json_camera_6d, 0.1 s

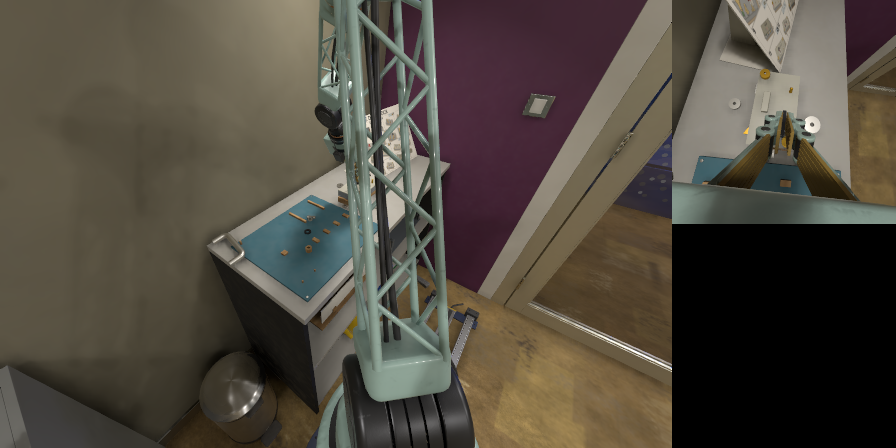R 95 -188 1035, 30 45 84, 79 38 -49, 6. Head -53 39. Camera 618, 0 -77 -63
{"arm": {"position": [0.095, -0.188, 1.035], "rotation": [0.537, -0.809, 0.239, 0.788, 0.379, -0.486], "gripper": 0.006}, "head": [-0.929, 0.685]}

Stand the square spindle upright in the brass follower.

{"arm": {"position": [0.097, -0.191, 1.036], "rotation": [0.563, -0.761, 0.322, 0.789, 0.378, -0.485], "gripper": 0.000}, "head": [-0.928, 0.683]}
